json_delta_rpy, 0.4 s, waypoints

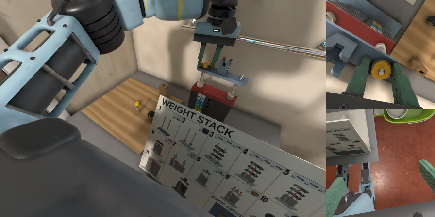R 280 -292 368, 0 0 -100, 0 -100 0, 110. L 591 85 303, 0 2 -100, -16 99 2, 32. Base. Head 27 48. Camera 174 36 513, 60 30 -74, 45 -89 0

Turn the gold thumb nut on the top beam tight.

{"right": {"position": {"x": 0.0, "y": 0.0, "z": -0.2}}, "left": {"position": {"x": 0.2, "y": 0.0, "z": 0.0}, "rotation": {"roll": -0.1, "pitch": 0.0, "yaw": 2.6}, "grip": 0.00}, "base": {"forward": 0.0, "left": 0.1, "turn_left": 0.0}}
